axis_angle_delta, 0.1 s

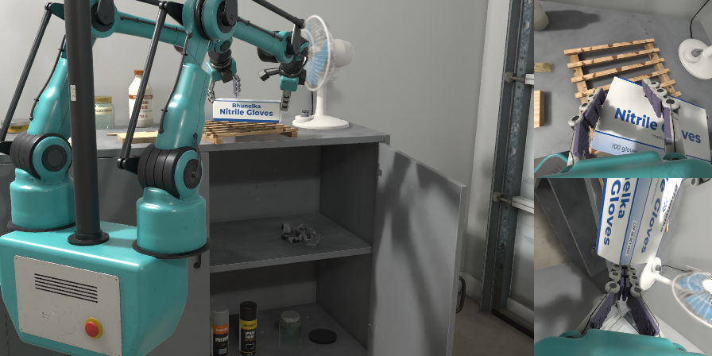R 751 -141 538, 59 34 -73, 69 25 68, 0. L 748 70 553, 64 25 -72, 66 -66 36, 71. Camera -1092 -904 777, 89 40 -23, 41 -91 2

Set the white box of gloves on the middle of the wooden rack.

right position: 3.5 4.9 -0.9; rotation: 0.91 0.17 0.38 1.3; gripper: 0.0
left position: 3.7 3.7 -1.0; rotation: -0.73 -0.67 0.12 0.9; gripper: 6.9
